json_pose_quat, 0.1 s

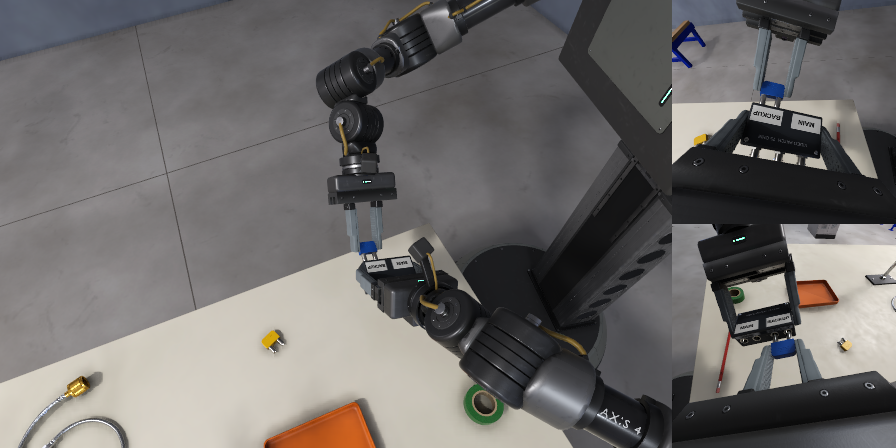R 578 103 153, 9 79 -60, 95 10 28, 31. L 551 159 138, 25 -75 -61, -96 -9 -28, 90. Camera 657 482 787, -5 -56 -83, -98 17 -6
{"right": {"position": [0.578, 0.103, 0.153], "rotation": [0.232, -0.552, -0.704, -0.382], "gripper": 0.031}, "left": {"position": [0.551, 0.159, 0.138], "rotation": [0.189, 0.623, -0.646, 0.398], "gripper": 0.090}}

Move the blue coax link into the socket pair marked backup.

{"right": {"position": [0.577, 0.106, 0.152], "gripper": 0.000}, "left": {"position": [0.551, 0.159, 0.139], "gripper": 0.080}}
